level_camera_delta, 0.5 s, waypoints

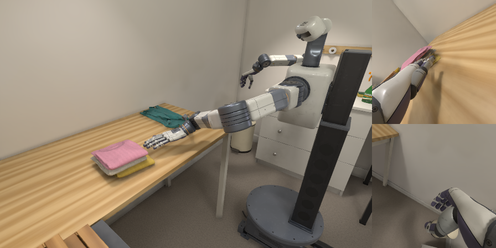R 451 400 1533, 0 100 0, -73 0 68, 44, tips 15 17 124, 21 76 126, 4 77 125, -12 77 122, -28 78 109. L -104 547 863, -35 93 -14, 86 38 34, 30, tips 58 -103 74, 27 -143 97, 5 -153 102, -17 -145 97, -40 -123 85. Base. Camera 1315, 0 42 91, 100 -1 0

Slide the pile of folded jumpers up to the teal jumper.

R500500500500500500501t500500500i500500500m500500500r500500500l500500500 L488505489500500502499t498499500i500499499m500500500r500500500l499500500 B500500500
